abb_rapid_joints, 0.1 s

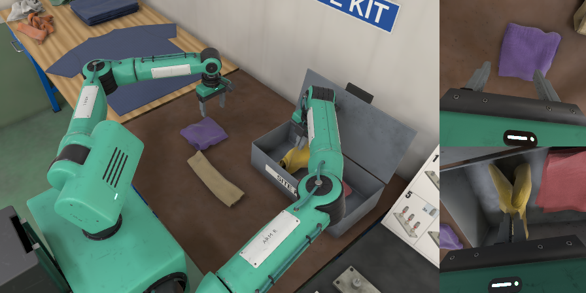R joints 100 0 -101 45 -67 87 -135, 734 41 122, -8 13 -99, -2 -99 -13, 4. L joints 99 56 -95 89 95 -93 -58, 634 388 115, 1 0 -100, -100 1 -1, 76. Torso joints 510. Base. Camera -7 -480 1012, 43 55 -71, 78 -63 -2
T_ROB_R: MoveAbsJ [99.7,0.0,-101.2,44.9,-66.9,86.8,-135.4], vmax, fine, tool0;
T_ROB_R: g_MoveTo 3.8;
T_ROB_L: MoveAbsJ [99.2,56.1,-94.7,89.2,94.8,-92.5,-57.6], vmax, fine, tool0;
T_ROB_L: g_MoveTo 76.0;
Set_torso [509.7];
Set_base [0.0,0.0,0.0];

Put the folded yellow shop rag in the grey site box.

T_ROB_R: MoveAbsJ [98.9,2.7,-101.1,47.2,-66.9,86.0,-136.0], vmax, fine, tool0;
T_ROB_R: g_MoveTo 6.4;
Set_base [-0.1,0.0,0.0];
